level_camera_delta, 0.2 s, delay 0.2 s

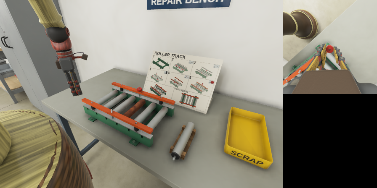R -346 347 620, 2 100 0, -33 1 94, 27. Camera 498, -1 52 85, 100 3 0

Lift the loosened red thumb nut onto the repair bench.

R461572525500517501495
